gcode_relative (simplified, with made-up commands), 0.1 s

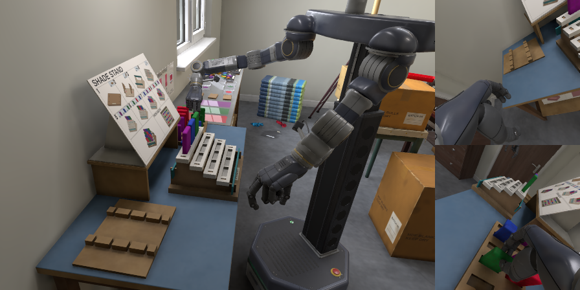R 426 -469 98, 4 8 -100, 43 90 8, 11, tips 15 33 123, 23 59 125, 7 59 124, -10 40 63, -21 39 57. L 503 328 182, 0 0 -100, -98 21 0, 58, tips 15 -10 124, 24 -84 126, 7 -83 126, -10 -40 66, -21 -39 60. Base. Camera 860 795 644, -35 -81 -47, -92 38 5

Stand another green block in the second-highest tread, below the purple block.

T1 G91 G1 X0.3 Y-0.1 Z5.5 A0.0 B0.0 C0.0 S0.0
T1 M100 (thumb) -0.3 -1.4 1.2
T2 G91 G1 X0.0 Y0.0 Z0.0 A0.0 B0.0 C0.0 S58.2
